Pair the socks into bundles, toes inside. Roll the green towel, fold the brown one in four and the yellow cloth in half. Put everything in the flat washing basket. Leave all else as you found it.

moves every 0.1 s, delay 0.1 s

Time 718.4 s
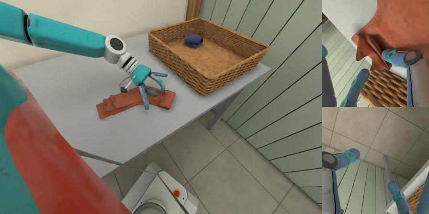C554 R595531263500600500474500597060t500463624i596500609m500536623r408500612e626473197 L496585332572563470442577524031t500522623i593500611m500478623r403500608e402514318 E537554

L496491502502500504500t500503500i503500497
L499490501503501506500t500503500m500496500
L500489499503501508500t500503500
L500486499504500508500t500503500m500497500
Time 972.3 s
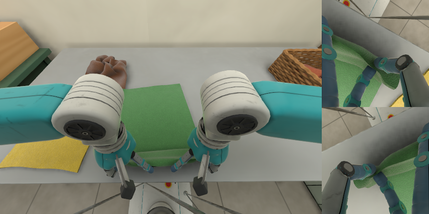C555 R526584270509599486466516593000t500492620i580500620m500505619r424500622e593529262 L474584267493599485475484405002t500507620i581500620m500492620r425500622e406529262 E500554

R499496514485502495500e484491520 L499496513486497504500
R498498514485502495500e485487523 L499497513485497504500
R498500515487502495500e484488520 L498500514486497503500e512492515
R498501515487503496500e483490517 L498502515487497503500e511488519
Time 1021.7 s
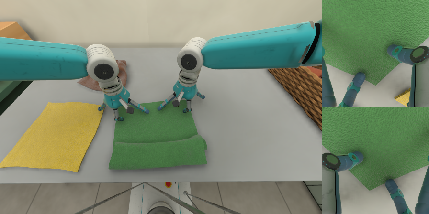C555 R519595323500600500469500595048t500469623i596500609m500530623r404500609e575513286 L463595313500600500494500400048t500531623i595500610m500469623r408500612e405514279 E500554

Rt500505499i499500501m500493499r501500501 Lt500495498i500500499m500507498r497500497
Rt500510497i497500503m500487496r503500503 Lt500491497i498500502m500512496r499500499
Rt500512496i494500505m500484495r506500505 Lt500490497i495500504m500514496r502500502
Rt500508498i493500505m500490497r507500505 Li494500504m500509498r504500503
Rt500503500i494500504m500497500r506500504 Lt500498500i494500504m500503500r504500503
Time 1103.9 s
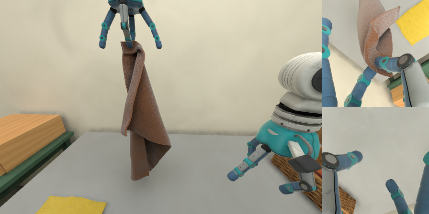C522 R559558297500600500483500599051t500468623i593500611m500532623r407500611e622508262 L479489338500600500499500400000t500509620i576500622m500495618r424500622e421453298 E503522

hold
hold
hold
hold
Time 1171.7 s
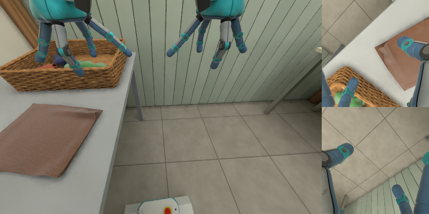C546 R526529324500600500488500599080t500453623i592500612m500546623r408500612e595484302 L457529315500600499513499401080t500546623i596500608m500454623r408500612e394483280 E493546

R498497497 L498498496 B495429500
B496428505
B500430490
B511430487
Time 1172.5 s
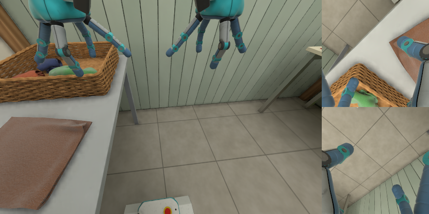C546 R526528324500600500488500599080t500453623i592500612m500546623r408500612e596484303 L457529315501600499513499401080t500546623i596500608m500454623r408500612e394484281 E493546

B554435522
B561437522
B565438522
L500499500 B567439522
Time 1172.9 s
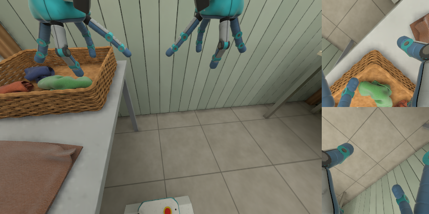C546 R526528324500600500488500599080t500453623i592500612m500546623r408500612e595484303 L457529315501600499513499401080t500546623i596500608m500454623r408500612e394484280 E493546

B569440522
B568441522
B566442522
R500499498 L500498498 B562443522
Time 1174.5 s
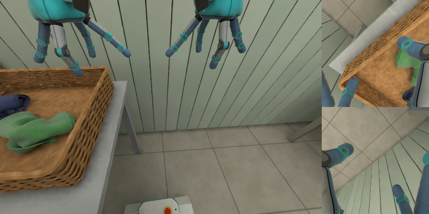C546 R526529324500600500488500599080t500453623i592500612m500546623r408500612e595484302 L456529315500600499513499401080t500546623i596500608m500454623r408500612e393483280 E493546

hold
hold
hold
hold
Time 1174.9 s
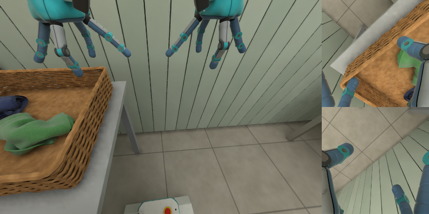C546 R526529324500600500488500599080t500453623i592500612m500546623r408500612e595484302 L456529315500600499513499401080t500546623i596500608m500454623r408500612e394483280 E493546

B502500497
B510500492
B521500480
B533500473
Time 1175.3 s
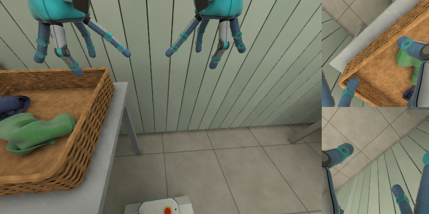C546 R526528324500600501488500599080t500453623i592500612m500546623r408500612e596485304 L457529315501600500513500401080t500546623i596500608m500454623r408500612e394484281 E493546

B544500486
B553500481
L499499500 B559499477
B560499475
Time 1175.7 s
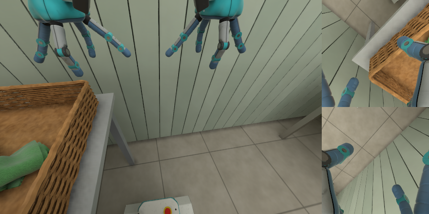C546 R526528324500600500488500599080t500453623i592500612m500546623r408500612e595484303 L456529315500600499513499401080t500546623i596500608m500454623r408500612e394484281 E493546

B558498476
B554497481
B546497489
B535496498
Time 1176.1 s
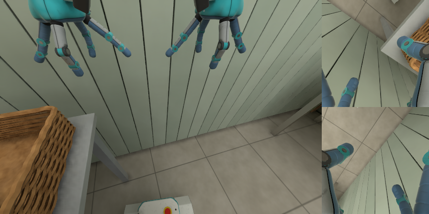C546 R526529324500600500488500599080t500453623i592500612m500546623r408500612e595484302 L456529315500600499513499401080t500546623i596500608m500454623r408500612e394483279 E493546

B522495505
B509495515
B501495518
B500496514
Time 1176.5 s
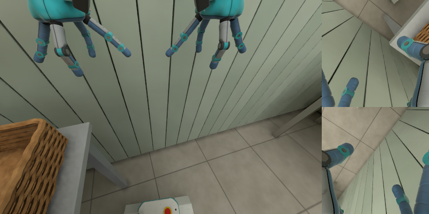C546 R526529323500600500488500599080t500453623i592500612m500546623r408500612e596484302 L456529315500600499513499401080t500546623i596500608m500454623r408500612e394483281 E493546

B500497517
L500500501 B500497526
B500498532
R499498498 L499498498 B500499538
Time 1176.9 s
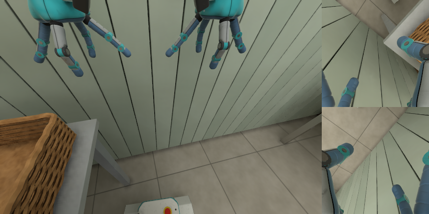C546 R526529324500600500488500599080t500453623i592500612m500546623r408500612e595484303 L456529315500600499513499401080t500546623i596500608m500454623r408500612e394484280 E493546

B500501544
B500502551
R499499500 L499499500 B500503557
L499499499 B501505562
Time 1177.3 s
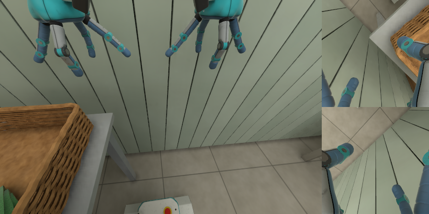C546 R526529324500600500488500599080t500453623i592500612m500546623r408500612e597484301 L456529315500600499513499401080t500546623i596500608m500454623r408500612e395483282 E493546

B501508566
R499499501 B501510570
B501512573
B501515574
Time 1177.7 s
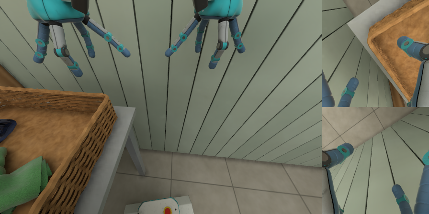C546 R525529324500600500488500599080t500453623i592500612m500546623r408500612e597484300 L456529315500600499513499401080t500546623i596500608m500454623r408500612e395484283 E493546

L500499499 B501518575
B501520578
B502523581
L499498499 B504526584
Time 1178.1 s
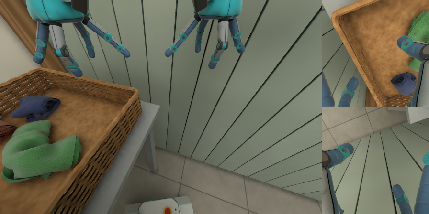C546 R525529324500600500488500599080t500453623i592500612m500546623r408500612e597484300 L456529315500600499513499401080t500546623i596500608m500454623r408500612e395484283 E493546

R498499500 L498499500 B505528579
B504531569
B504534565
B504537565
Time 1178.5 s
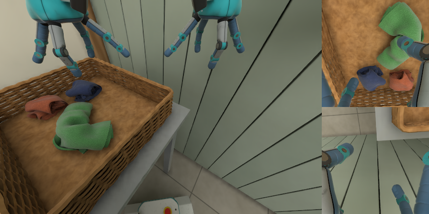C546 R525529324500600500488500599080t500453623i592500612m500546623r408500612e594485303 L456528315500600499513499401080t500546623i596500608m500454623r408500612e393484280 E493546

B504540559
B503542554
B503544549
B502547542
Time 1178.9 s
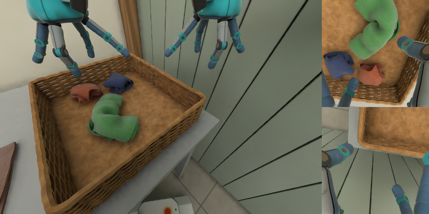C546 R525529324500600500488500599080t500453623i592500612m500546623r408500612e594485303 L456529315500600499513499401080t500546623i596500608m500454623r408500612e393484280 E493546

B502550538
B501552535
R501499499 B501554529
B500556523
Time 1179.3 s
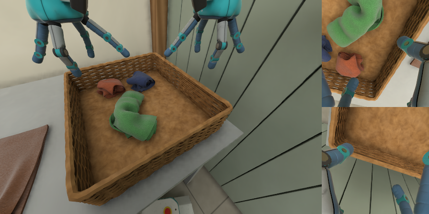C546 R525529324500600500488500599080t500453623i592500612m500546623r408500612e594485303 L456529315500600499513499401080t500546623i596500608m500454623r408500612e393484280 E493546

B500558516
L501499500 B499559512
B498560505
B498561501
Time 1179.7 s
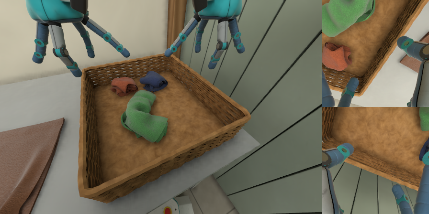C546 R525529324500600500488500599080t500453623i592500612m500546623r408500612e595484303 L456529315501600499513499401080t500546623i596500608m500454623r408500612e393484279 E493546

B497561503
hold
hold
hold
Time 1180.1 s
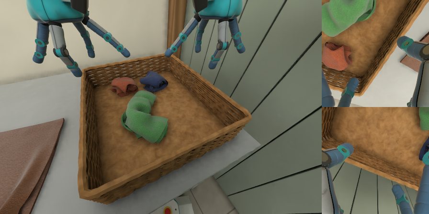C546 R525529324500600500488500599080t500453623i592500612m500546623r408500612e594484303 L456529315501600499513499401080t500546623i596500608m500454623r408500612e393484279 E493546

hold
hold
hold
hold
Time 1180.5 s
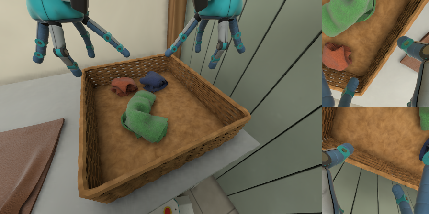C546 R525529324500600500488500599080t500453623i592500612m500546623r408500612e595484302 L456529315500600499513499401080t500546623i596500608m500454623r408500612e393483280 E493546

hold
hold
hold
B500500500 E501502
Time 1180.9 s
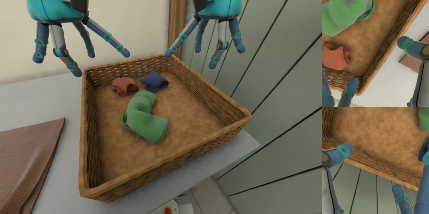C546 R525529324500600500488500599080t500453623i592500612m500546623r408500612e594484303 L456529315500600499513499401080t500546623i596500608m500454623r408500612e393484280 E493546

E504509
E505513
R497499501500499500500 L497499498500499500500
hold
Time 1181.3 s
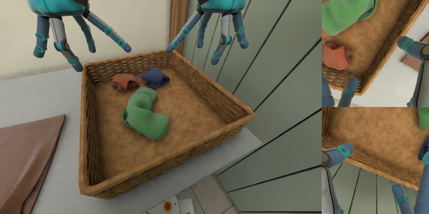C548 R527528324500600500489500599080t500453623i592500612m500546623r408500612e596484301 L457528316500600499511499401080t500546623i596500608m500454623r408500612e394483281 E494548

R501498497500500500500 L501498498500500500500
R502499499500501500500 L503499501500501500500
R502499500 L502499501
hold
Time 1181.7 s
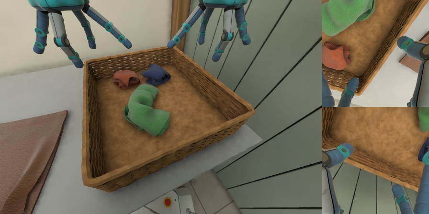C549 R527528324500600500490500599080t500453623i592500612m500546623r408500612e596484301 L457528316500600499511499401080t500546623i596500608m500454623r408500612e394483282 E494549

hold
R500500499 L500500499
R500505500e499512499 L500505500e501513499
R500513499e498525498 L500514500e503526499
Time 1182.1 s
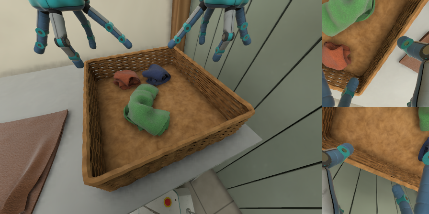C549 R527528324500600500489500599080t500453623i592500612m500546623r408500612e596485302 L457528317500600500511500401080t500546623i596500608m500454623r408500612e394484282 E494549

R500520498e497533498 L500520498e503533498
R500521499e497532498 L500521499e503533498
R500518499e497529499 L501518499e503531499
R500511499e497523499 L500511499e503524500
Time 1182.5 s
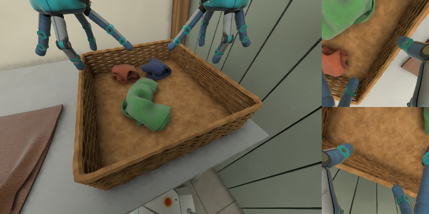C549 R527529324500600500490500599080t500453623i592500612m500546623r408500612e595489301 L457529316500600499511499401080t500546623i596500608m500454623r408500612e396489281 E494549

Re497513499 Le503513500
R500498499 L501498499
hold
hold
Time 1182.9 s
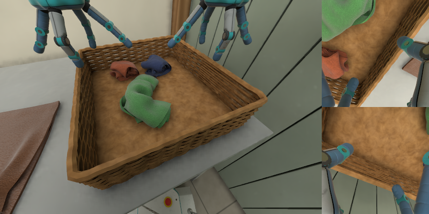C549 R527527324500600500489500599080t500453623i592500612m500546623r408500612e594491300 L458528316500600499511499401080t500546623i596500608m500454623r408500612e396490281 E494549

hold
R500499498500501500500t500499500m500501500 L502500501499507500500t500501500m500499500e500494502
R501499497500502500500e503495501 L504500503499514500500e500486505
R501500497e504492502 L506499504499517499500e501483506
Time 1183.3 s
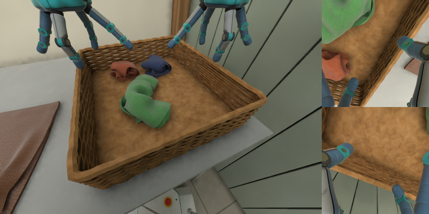C549 R527528323500600500491500600081t500453623i592500612m500547623r408500612e595490301 L458528317500600498501498400081t500547623i596500608m500453623r408500612e397488283 E494549

R501500497500501500500t500499500m500502500e504493501 L506500504499517499500t500501500m500499500e502484506
R500499497500502500500e503494501 L506500504500517499500t500501500e504490505
R501499497t500498500e503493501 L506501503500517499500t500502500m500498500e506496504
R501499497500501500500t500499500e503493501 L506502503499517500500
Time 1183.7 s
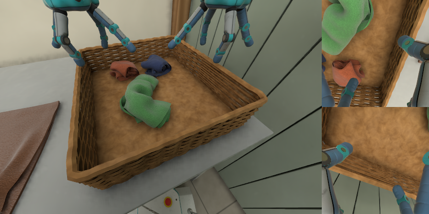C549 R528528322500600500493500600083t500452623i592500612m500548623r408500612e596487301 L461529319501600497475498403083t500548623i596500608m500452623r408500612e398483285 E494549

R501499497500501500500t500499500m500501500e502493501 L506501504499517500500
R501499497500502500500 L507501504499516499500m500499500
R501499497500502500500t500499500m500502500 L507502504499516499500t500501500m500499500
R501500497500502500500m500501500 L506503504499517500500
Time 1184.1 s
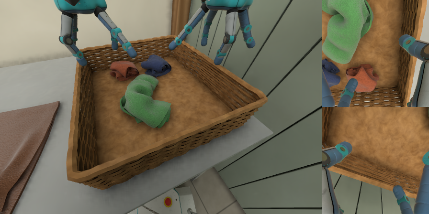C549 R528528322500600500495500600084t500451623i592500612m500549623r408500612e597485301 L463530321501600496455497411085t500549623i596500608m500451623r408500612e401482286 E494549

Rt500498500m500501500 L506502504499517500500t500501500m500498500
R501499497500501500500t500499500m500501500 L507502504499516499500t500501500
R501498497500501500500t500499500 L507502504499516499500t500501500
R501499497500502500500m500501500r498500498 L506502504500517500500
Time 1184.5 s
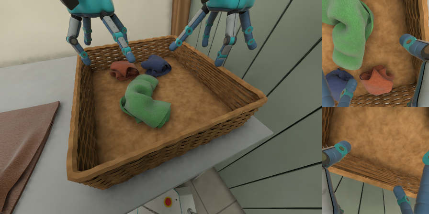C549 R528529321500600500497500600087t500450623i592500612m500550623r408500612e597485301 L466532323500600494434496425087t500550623i596500608m500450623r408500612e405482287 E494549

R500499497t500499500m500502500 L507503504500517500500t500501500m500499500
R501499497500502500500t500499500r496500496 L507503504499516500500t500501500
R501499497t500498500 L507503505499516499500t500502500m500498500
R501499497500501500500t500499500 L507503505499517499500t500501500
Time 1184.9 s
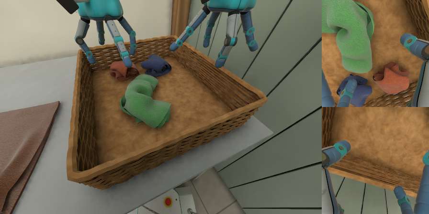C549 R529529320500600500500500600089t500449623i592500612m500551623r408500613e598486301 L469533325499600493417495444089t500551623i596500608m500449623r408500612e409482289 E494549

R501498497500501500500t500499500m500501500 L507503505499517499500t500501500
R501498497t500499500 L507504505498516498500t500501500m500499500
R501499497501501500500m500502500 L507504505498516498500m500499500
R501499497501502500500t500499500 L507504505498517498500t500501500
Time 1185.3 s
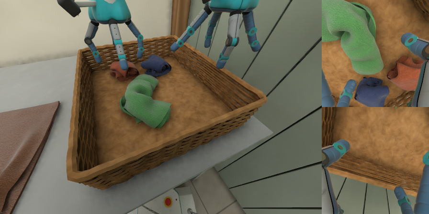C549 R529529319500600500501500600091t500447623i592500612m500552623r408500612e598486300 L472536328500600491406496466092t500553623i596500608m500448623r408500612e413482290 E494549

R501499497t500498500m500502500 L507505505498517498500t500501500m500498500
R501499497500501500500t500499500i502500498 L507506505498516498500t500501500
R501498497500501500500t500499500 L507506505499516499500t500502500
R501498497500501500500t500499500i504500496m500501500 L508505505499517499500m500499500
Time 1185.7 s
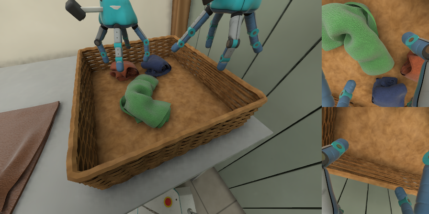C549 R529529318500600500503500600095t500446623i592500613m500554623r408500612e599486300 L476539331499599488400499494095t500554623i596500608m500446623r408500612e420483291 E494549

R501499497500501500500m500502500 L508505505498517498500m500499500
R501499497500501500500t500499500r498500498 L508506505498516498500
R501499498500501500500t500499500 L507507506498516498500t500501500m500498500
R501498497500501500500t500499500 L507507506498516498500
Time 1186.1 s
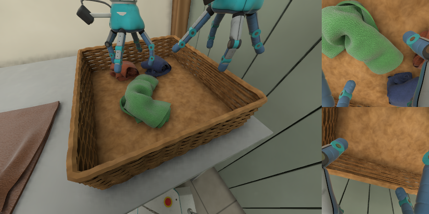C549 R530529317500600500505500600097t500445623i592500612m500555623r408500613e599486300 L479542334499599485402502519097t500555623i596500608m500445623r408500612e427483292 E494549

R501498497500501500500t500498500m500501500r498500498 L508507505499517498500t500502500m500498500
R501499497500501500500 L508507505499517498500t500501500
R501499497500502500500m500501500 L507507505499515499500
Rr496500497 L505504503499509499500
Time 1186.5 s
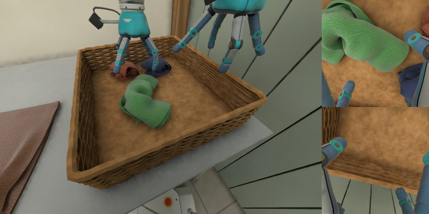C549 R530529316500600500506500600099t500443623i592500612m500556623r410500614e600487300 L482545336498599483408505540100t500557623i596500608m500444623r408500612e433484292 E494549

L502500501
L500498500500501500500
Rr497500497
Rr497500497
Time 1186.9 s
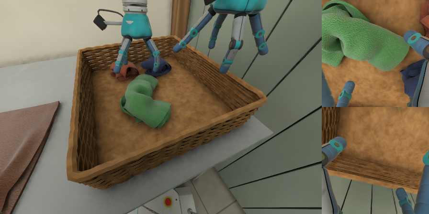C549 R530529316500600500507500600100t500443623i592500612m500556623r406500611e600487299 L483546337497598482411506545100t500556623i596500608m500443623r408500612e437484292 E494549

Ri502500498r497500497 L500500499t500501500m500499500
L499506501501500500500
Ri504500496 L500512502502502499500t500502500m500498500
L501514502503503499500
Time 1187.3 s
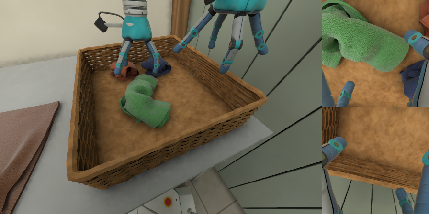C549 R530529316500600500507500600100t500443623i591500613m500556623r407500611e600487299 L483549337498599484412506546102t500557623i596500608m500443623r408500612e438485291 E494549

L500514502t500502500m500498500
L500513501502502500500m500498500r498500498
L500513501503502499500
L500512500r496500496
